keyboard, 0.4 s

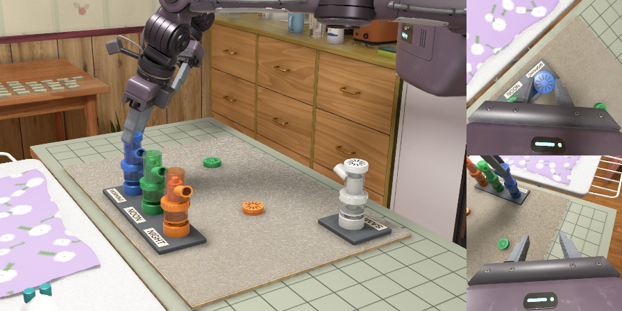R -162 347 1413, -36 71 -61, -86 0 51, 58. L -190 367 1117, -36 93 11, 29 0 96, 40. Base. Camera 1371, 0 35 94, 100 -1 0

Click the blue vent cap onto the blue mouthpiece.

L> f3 z14
